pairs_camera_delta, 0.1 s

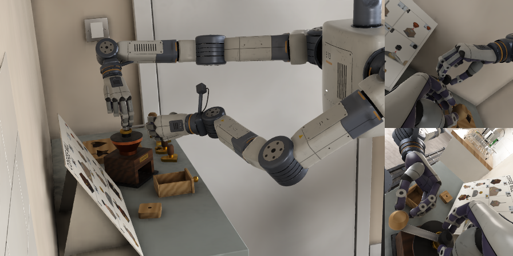R -203 -22 1886, 6 95 31, 32 27 -91, 27, tips 15 26 124, 24 68 125, 6 68 125, -10 40 66, -21 39 60. L -112 -26 1905, -44 -8 89, 89 -20 42, 12, tips 15 -34 124, 21 -60 126, 4 -60 125, -12 -61 122, -27 -63 109. Camera 747, -6 -95 -31

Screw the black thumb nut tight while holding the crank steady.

R: position x=+0 y=+0 z=+0 rotation rx=+0.4 ry=+0.5 rz=+0.3 grip=-2 thumb thumb_x=+0 thumb_y=+3 thumb_z=+0 index index_x=+0 index_y=-3 index_z=+0 middle middle_x=+0 middle_y=-2 middle_z=+0 little little_x=+0 little_y=+0 little_z=+0 | L: position x=+0 y=+0 z=+0 grip=-1 thumb thumb_x=+0 thumb_y=+0 thumb_z=+0 index index_x=+0 index_y=-1 index_z=+0 middle middle_x=+0 middle_y=+0 middle_z=-1 little little_x=+0 little_y=+0 little_z=+0
